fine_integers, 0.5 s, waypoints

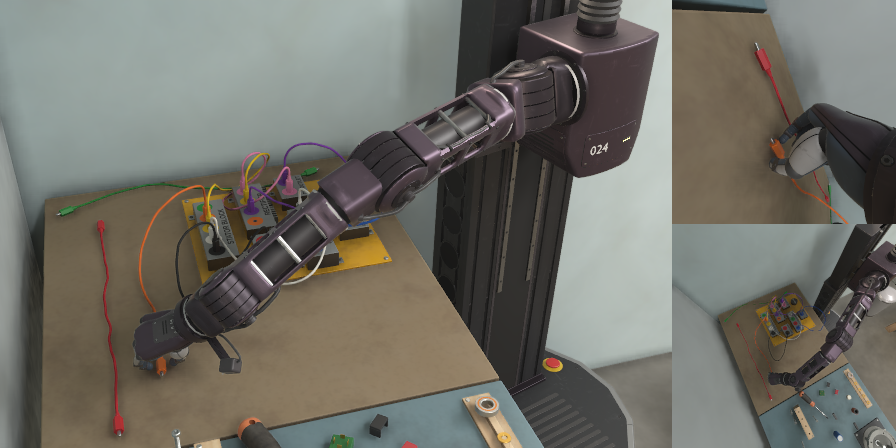R 41 -780 8, -46 12 -88, -32 -95 4, 13, tips 11 22 104, 13 57 105, 6 37 62, -8 34 55, -18 33 50. Base. Camera 942 -1022 829, -72 43 -55, 52 86 -1
4100,-77979,777,-29665,4952,7564,1259,1073,2152,10415,1292,5687,10499,571,3656,6179,-815,3405,5501,-1814,3265,4994,0,0,0

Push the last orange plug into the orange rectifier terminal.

4031,-77900,620,-29620,5121,7548,0,1237,2894,10451,1296,4991,10506,568,3653,6185,-818,3427,5470,-1751,3295,4882,-38,4,1
